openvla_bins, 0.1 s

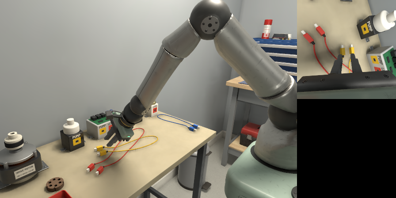R -162 170 838, -60 68 43, -43 -72 54, 22. Camera 507, 2 -95 -33

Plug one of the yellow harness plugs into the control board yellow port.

125 134 128 127 126 127 51
